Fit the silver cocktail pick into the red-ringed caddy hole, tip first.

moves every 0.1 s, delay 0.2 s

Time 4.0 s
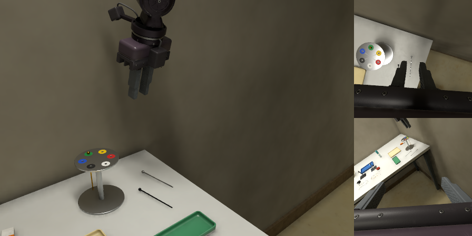C526 R628548461414539469481532593110e749561467 L478567420480597516562500578024e552493359

L502497498
hold
L502499499
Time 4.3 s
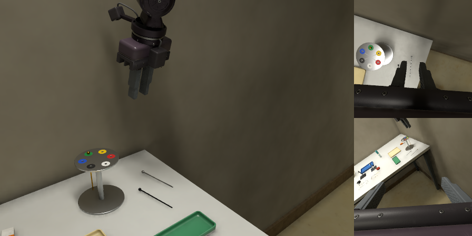C526 R628548461414539469481532593110e749561467 L478567419480597516562500578024e552492358

hold
hold
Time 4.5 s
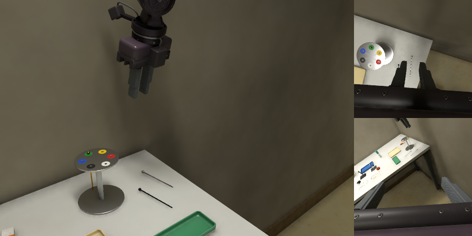C526 R628548461414539469481532593110e749561467 L478567419480597516562500578024e552492358

hold
R501503499e499504501 L501503499e499506505
R501509499e499510501 L501509499e499512505
R502515500e498516501 L502515499e500518505
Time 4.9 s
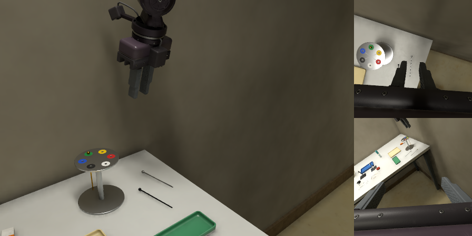C526 R628548461414539469481532593110e749562467 L478567419480597516562500578024e552493358

R502520500e499521501 L502519500e500522504
R501524500e499524500 L501523500e499525504
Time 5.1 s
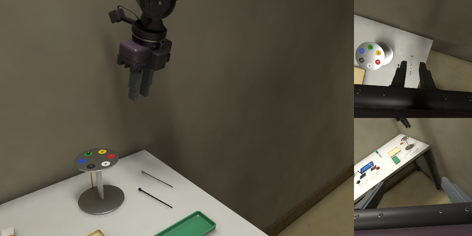C526 R628551461414539469481532593110e749565467 L478570419480597516562500578024e552497359

R501528499e501524498 L501527499500500500500e498526504
R501525499e500523499 L501524499e499524503
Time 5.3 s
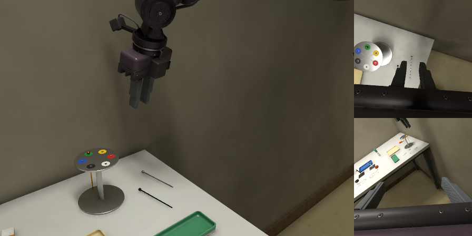C526 R628556461414539469481532593110e749571467 L478575419480597516562500578024e551502359

R501520499e499521500 L502520499e500522504
R502519499e498520501 L502518499e500521504
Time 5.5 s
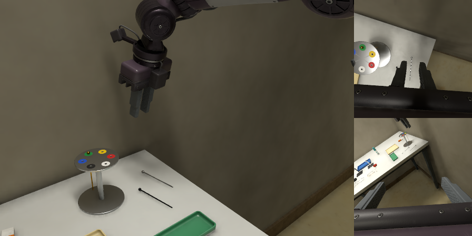C526 R628563461414540469481532593110e749576466 L478582419480597516562500578024e551507358

R502520499e499521501 L501519499e500522504
R501520500e498521501 L501519499e500523504
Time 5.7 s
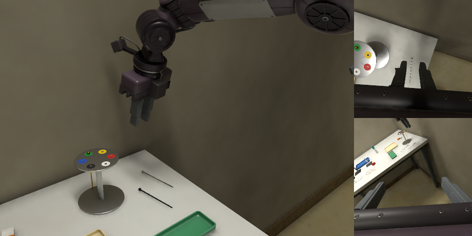C526 R628567461414539469481532593110e749580466 L478586419480597516562500578024e551512358

R501520500e498521501 L501520499e500522504
R501521499e499521500 L501521499e500522504
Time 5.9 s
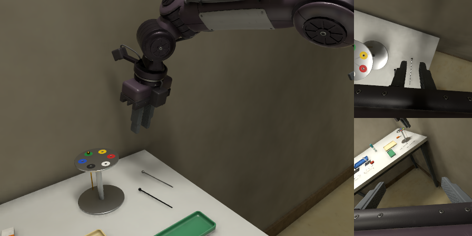C526 R628572461414539469481532593110e749585466 L478590419480597516562500578024e551516358

R501520499e499521501 L502519500e500522504
R502520500e498522501 L502520500e499523503
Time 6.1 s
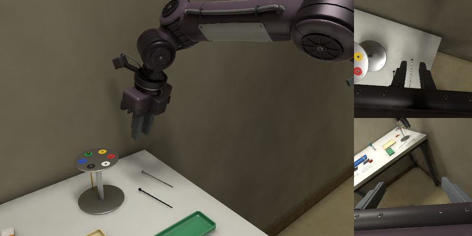C526 R628576461414539469481532593110e750590466 L478595419480597516562500578024e551521359

R502519500e498521501 L501519500e500522504
R501520499e499521501 L501519499e500522504
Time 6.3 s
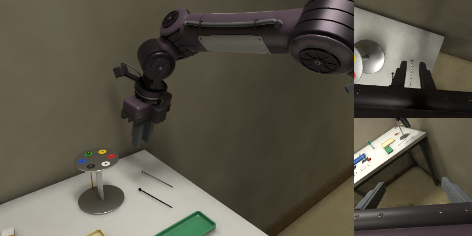C526 R628581461414539469481532593110e749594466 L478600419480597516562500578024e551526358

R501519499e498521501 L501518499e500522504
R501515499e497519503 L501515499e501520504
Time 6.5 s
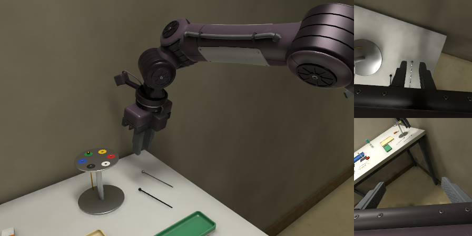C526 R628586461414539469481532593110e749599466 L478605419480597516562500578024e551531359

R501509499e497514503 L501509499e501515504
R501504500e498507502
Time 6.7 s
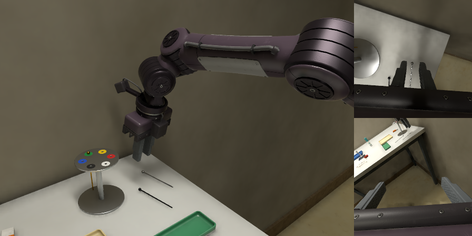C526 R628590461414539469481532593110e749603467 L478609419480597516562500578024e551535359

hold
hold
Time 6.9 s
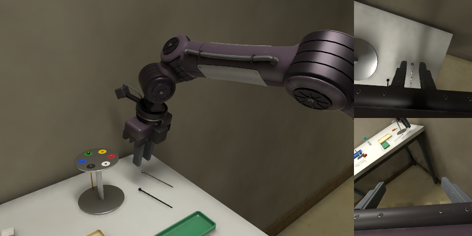C526 R628591461414539469481532593110e749605467 L478611419480597516562500578024e552536359

hold
hold
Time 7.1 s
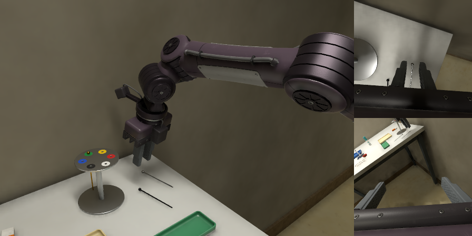C526 R628591461413539469481532593110e749605467 L478610419480597516562500578024e552536359

L501507500
R502500499 L500512501
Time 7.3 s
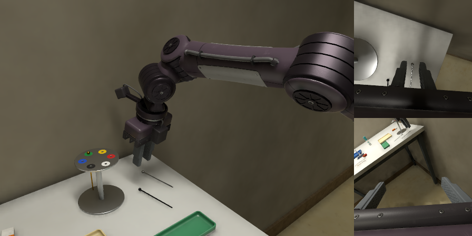C526 R628592461414539469481532593110e749605467 L478610419480597516562500578024e552536359

L500514500
L500512500
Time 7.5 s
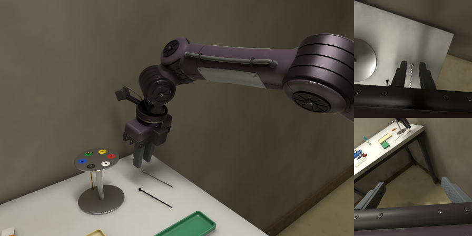C526 R628592461414539469481532593110e749605467 L478613420480597516562500578024e551538359

L501509500
L501506499
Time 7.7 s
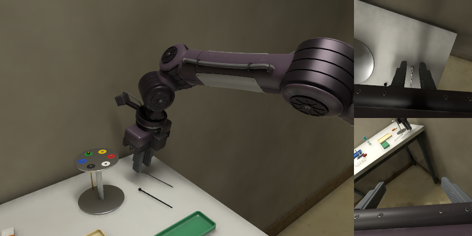C526 R628592461414539469481532593110e749605467 L477616420480597516562500578024e550539359

L501503499
L501501500
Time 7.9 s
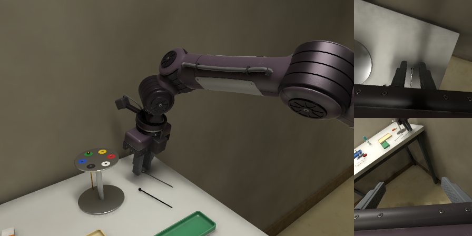C526 R628592461414539469481532593110e749605467 L477618420480597516562500578024e550539359

L501501500500500500476
hold
hold
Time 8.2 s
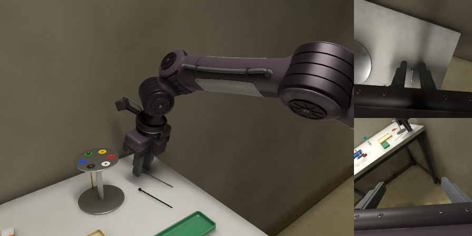C526 R628592461414539469481532593110e749605467 L477618420480597516562500578024e550539359

hold
hold
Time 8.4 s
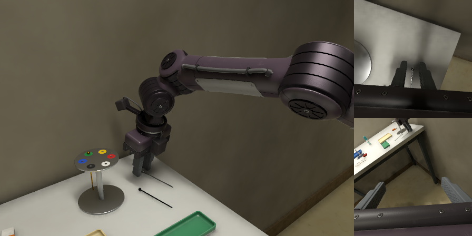C526 R628592461414539469481532593110e749605467 L477618420480597516562500578020e550539359

hold
hold
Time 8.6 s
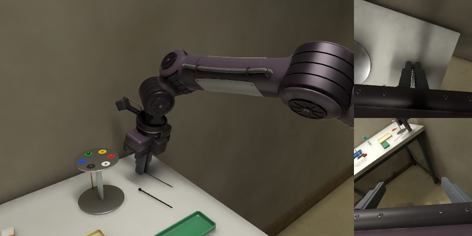C526 R628592461414539469481532593110e749605467 L477618420480597516562500578006e550539359

hold
L501490498
L501478498501500502500
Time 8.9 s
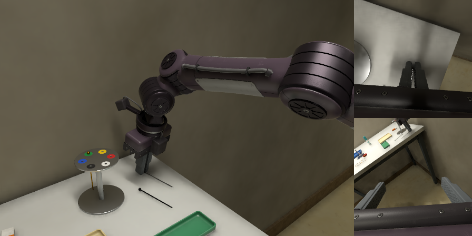C526 R628592461414539469481532593110e749605467 L477618420480597516562500578006e550540359

L500468498504498509500
L500464496506495516500
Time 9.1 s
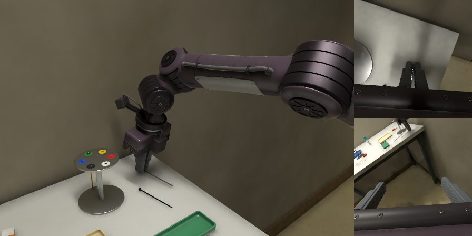C526 R628592461414540469481532593110e749605467 L477614420479596517562500578006e551537358

L499460495508493520500
L498459495510493522500
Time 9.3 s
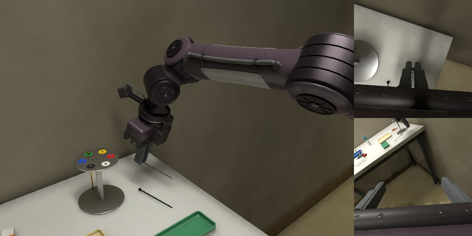C526 R628592461414539469481532593110e749605467 L477606419467592520559504580006e552534349

L498460494510493523500e505502459
L497461492510493524500
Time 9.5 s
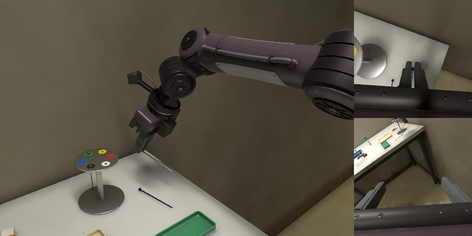C526 R628592461414539469481532593110e749605467 L476597418451583525554507584006e554532339

L496463491510493524500
L496465490510493524500
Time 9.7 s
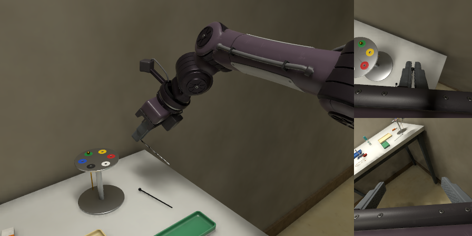C526 R628592461414539469481532593110e749605467 L476588416435571528548510587006e555534331

L495468489510492524500
L494471488510492523500
